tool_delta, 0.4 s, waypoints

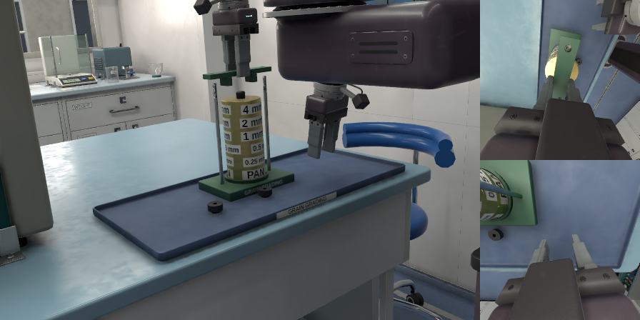R 164 278 1052, -12 99 11, 68 0 74, 48. L -11 93 1036, 0 100 1, 61 1 -80, 27. Base. Camera 351, -2 27 96, 100 6 0

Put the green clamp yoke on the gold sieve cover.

R500500500 L500505505500500500490 B500500500
